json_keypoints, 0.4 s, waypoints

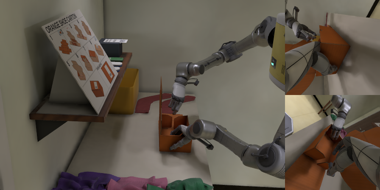R 522 -265 108, 35 -2 -94, 5 100 0, 18, tips 16 26 122, 18 74 124, 7 47 80, -11 43 71. L 539 -54 32, 66 -13 -74, 9 99 -10, 4, tips 16 -36 134, 23 -56 135, 6 -57 135, -12 -57 131. Base. Camera 673 1338 803, 0 -94 -35, -100 -1 1
{"right": {"points": [480.7, -263.1, 221.0, 521.1, -284.2, 108.3, 523.2, -245.9, 108.4], "thumb": [15.7, 25.9, 121.8], "index": [17.6, 73.7, 123.6], "middle": [6.6, 47.2, 80.0], "ring": [-10.8, 43.2, 70.9]}, "left": {"points": [460.4, -38.5, 120.9, 540.3, -42.4, 30.6, 538.2, -66.1, 33.0], "thumb": [16.2, -36.2, 134.0], "index": [22.5, -56.1, 134.9], "middle": [5.8, -56.6, 134.6], "ring": [-11.9, -57.0, 130.8]}, "base": [0.0, 0.0, 0.000]}

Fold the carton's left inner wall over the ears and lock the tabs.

{"right": {"points": [478.6, -262.5, 221.2, 519.0, -282.5, 108.5, 521.0, -246.3, 108.6], "thumb": [16.5, 28.0, 121.8], "index": [17.3, 73.8, 123.3], "middle": [6.5, 47.3, 79.8]}, "left": {"points": [460.5, -38.4, 120.3, 540.3, -44.4, 30.3, 538.6, -64.2, 32.4], "thumb": [17.2, -63.2, 123.0], "index": [21.4, -41.1, 128.0], "middle": [6.0, -49.6, 131.0], "ring": [-11.5, -52.8, 129.1]}, "base": [-0.1, 0.0, 0.000]}
